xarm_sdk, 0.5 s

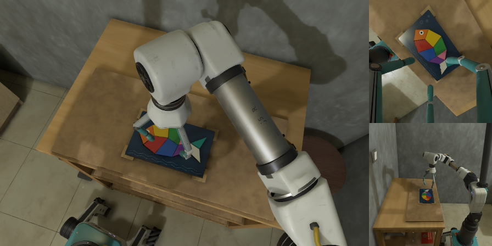R 479 -179 153, 0 0 -100, 49 -87 1, 84, tips 0 -48 199, 42 24 200, -42 24 199. Base. Camera 292 -288 734, 37 15 -92, 44 -90 3
arm.set_servo_cartesian([478.9, -179.1, 152.9, 179.7, -0.1, 29.6])
arm.set_gripper_position(408)
arm.move_thumb(0.0, -48.4, 199.3)
arm.move_index(41.9, 24.2, 199.7)
arm.move_middle(-41.9, 23.9, 199.4)
base.move(0.0, 0.0, 0.0)

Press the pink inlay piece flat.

arm.set_servo_cartesian([476.2, -176.0, 159.1, 179.8, 0.0, 29.6])
arm.set_gripper_position(411)
arm.move_thumb(0.0, -48.7, 199.3)
arm.move_index(42.3, 24.3, 199.7)
arm.move_middle(-42.3, 24.0, 199.4)
base.move(-0.1, -0.1, 0.0)
